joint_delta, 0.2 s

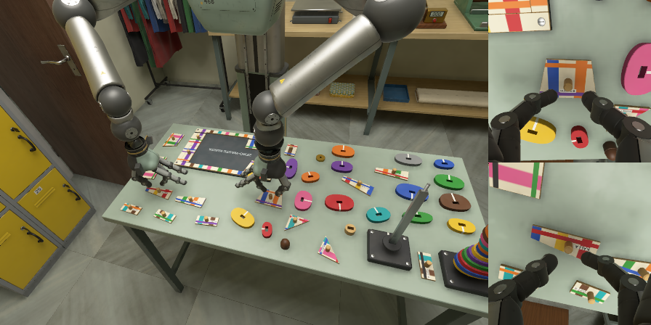R joints 86 16 -122 77 -57 3 34, 560 -113 835, 0 0 -100, -49 87 0, 26, tips 0 -23 144, 23 101 131, 0 21 147, -23 101 131. L joints 87 44 -124 105 -55 -11 59, 454 256 831, 0 0 -100, -1 100 0, 27, tips 0 23 145, 23 -103 129, 0 -21 146, -23 -101 131. Torso joints 820. Base. Camera 926 450 1478, -61 -35 -71, -41 90 -10

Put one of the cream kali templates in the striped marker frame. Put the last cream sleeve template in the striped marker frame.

R500503499500501500498501t500500500i500502498m500500500r500502498 L498496501499500499503501t500500500i500501500m500501500r500497497 B500500500
